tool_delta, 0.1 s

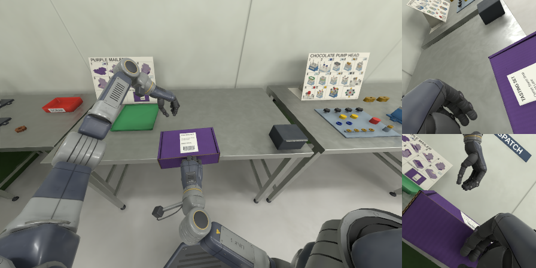R -56 491 299, -7 74 67, -9 -67 74, 10, tips 15 34 124, 21 59 125, 4 60 125, -13 61 121, -27 63 109. L -145 379 519, 3 100 0, -94 3 -35, 16, tips 15 -32 124, 21 -63 126, 4 -63 125, -13 -60 122, -27 -62 109. Base. Head -6 45. Camera 1328, 0 70 71, 100 0 0

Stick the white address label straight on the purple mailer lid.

R500520517500500500502t500498501i500501500m500502500l500501500 L498467510500499501493t500496500i500506500m500505500r500502500l500502500 B500500500 E501500
